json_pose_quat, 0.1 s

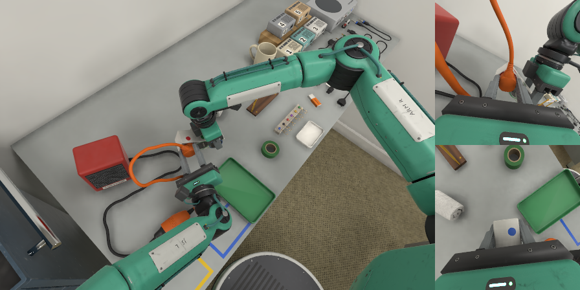R 608 -202 101, -21 -24 -95, -89 45 8, 46. L 621 -99 136, 87 -49 -9, -39 -79 47, 36. Camera 399 126 764, 25 -42 -87, -75 -66 10
{"right": {"position": [0.608, -0.202, 0.101], "rotation": [0.156, 0.520, -0.838, 0.049], "gripper": 0.046}, "left": {"position": [0.621, -0.099, 0.136], "rotation": [0.326, 0.737, -0.005, 0.592], "gripper": 0.036}}

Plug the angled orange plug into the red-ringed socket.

{"right": {"position": [0.605, -0.199, 0.101], "rotation": [0.156, 0.524, -0.836, 0.050], "gripper": 0.036}, "left": {"position": [0.621, -0.101, 0.138], "rotation": [0.310, 0.745, 0.007, 0.590], "gripper": 0.026}}
